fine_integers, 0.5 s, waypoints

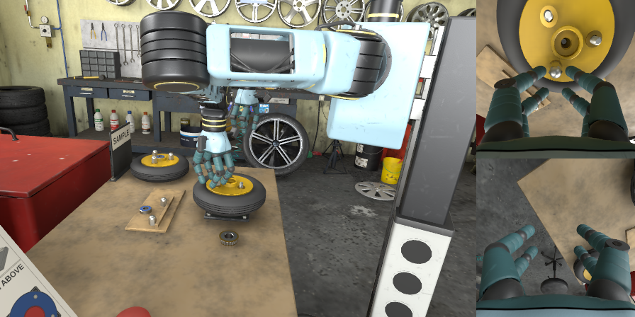R 445 -166 171, 0 0 -100, 3 100 0, 58, tips 18 -37 131, 19 37 131, -19 37 131, -19 -37 131. L 375 153 105, 0 0 -100, -97 22 0, 26, tips 19 21 131, 19 -21 131, -19 -18 130, -19 18 130. Base. Camera -8 779 426, 42 -84 -34, -89 -46 5
44501,-16620,17066,496,31399,68,5804,1815,-3685,13097,1857,3738,13097,-1857,3725,13100,-1857,-3687,13077,37505,15332,10512,-19572,24565,4,2558,1898,2104,13120,1857,-2074,13115,-1857,-1809,13043,-1857,1777,13022,0,0,0

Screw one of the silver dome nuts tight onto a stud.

44496,-16636,17070,497,31397,57,5832,1860,-3769,13053,1857,3783,13094,-1857,3767,13098,-1857,-3760,13078,35439,14464,10504,-30456,7787,-83,2552,1901,2069,13093,1857,-2051,13130,-1857,-2027,13085,-1857,2016,13104,10,0,0
